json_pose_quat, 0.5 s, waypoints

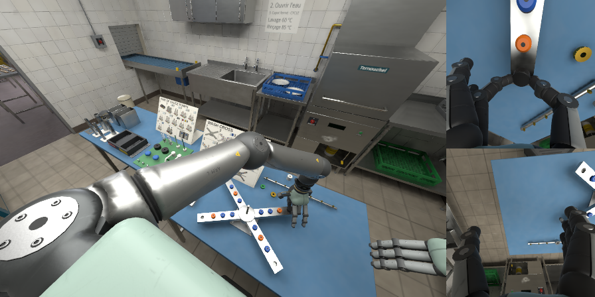R 397 -324 335, 0 0 -100, 0 100 0, 126, tips 0 -75 145, 23 74 147, 0 74 147, -23 74 147. L 568 -81 87, -9 -6 -99, 83 55 -10, 22, tips 0 21 145, 23 -78 145, 0 -18 147, -23 -78 145. Base. Head 30 43. Camera 128 38 786, 63 37 -69, 50 -86 0
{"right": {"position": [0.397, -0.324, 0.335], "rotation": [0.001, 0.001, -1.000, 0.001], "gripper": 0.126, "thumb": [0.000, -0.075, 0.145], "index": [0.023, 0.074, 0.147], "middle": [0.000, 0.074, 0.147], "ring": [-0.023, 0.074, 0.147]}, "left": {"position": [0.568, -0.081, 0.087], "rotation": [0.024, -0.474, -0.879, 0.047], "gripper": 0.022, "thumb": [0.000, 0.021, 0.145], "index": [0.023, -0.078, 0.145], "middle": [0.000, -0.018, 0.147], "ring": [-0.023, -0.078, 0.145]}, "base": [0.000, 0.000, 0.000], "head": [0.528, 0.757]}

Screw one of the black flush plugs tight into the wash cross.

{"right": {"rotation": [0.000, 0.000, -1.000, 0.001]}, "left": {"position": [0.567, -0.080, 0.088], "rotation": [0.038, -0.849, -0.527, 0.030], "gripper": 0.007, "thumb": [0.000, 0.007, 0.139], "middle": [0.000, 0.005, 0.136]}, "base": [0.001, 0.001, 0.000]}
